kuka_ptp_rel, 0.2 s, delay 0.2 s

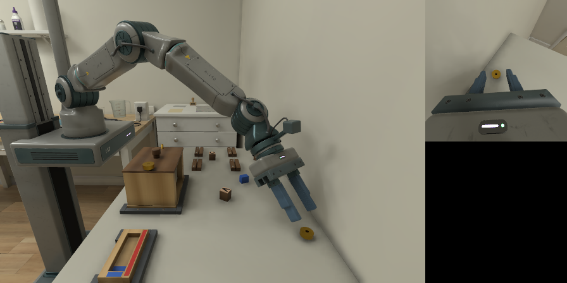R joints 32 62 8 63 -65 25 -104, 740 -434 55, 43 -56 -71, -79 -61 0, 46. Torso joints 529. Base. Camera 564 -781 316, -1 95 -32, 100 1 1

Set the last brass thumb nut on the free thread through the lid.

PTP_REL {A1 0.63, A2 2.70, A3 1.15, A4 -3.81, A5 0.80, A6 0.78, A7 -2.31}
GRIP(38.7)
